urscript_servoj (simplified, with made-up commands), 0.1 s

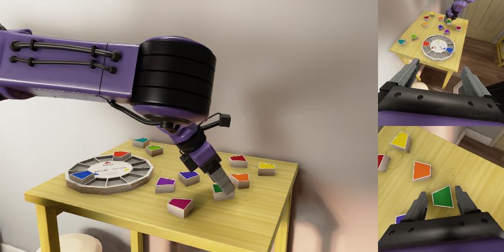R joints 98 98 60 115 19 81 70, 423 -564 38, 28 -50 -82, -87 -49 0, 62. L joints 111 58 71 119 127 45 -68, 448 36 250, 4 -83 -56, -100 1 -10, 94. Torso joints 707. Camera -326 -632 382, 95 19 -27, 20 -98 0
right: servoj([1.7052, 1.7020, 1.0524, 2.0009, 0.3368, 1.4118, 1.2270])
right: rq_move(86)
left: servoj([1.9406, 1.0094, 1.2368, 2.0713, 2.2206, 0.7775, -1.1899])
left: rq_move(0)
set_torso([0.707])

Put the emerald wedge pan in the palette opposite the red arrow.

right: servoj([1.6982, 1.6901, 1.0341, 1.9895, 0.3333, 1.3888, 1.2550])
